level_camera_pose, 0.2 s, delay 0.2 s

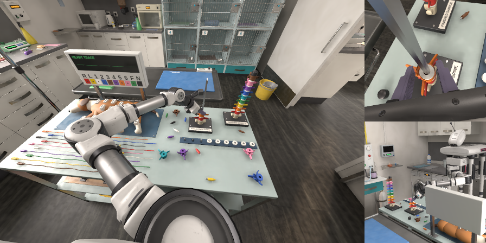R 116 480 545, 65 70 29, 42 -1 -91, 39. Base. Camera 604, 0 72 69, 100 0 0
R529620386565570529542499409039 B500500500

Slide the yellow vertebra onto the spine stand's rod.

R517612381566570527539499408039
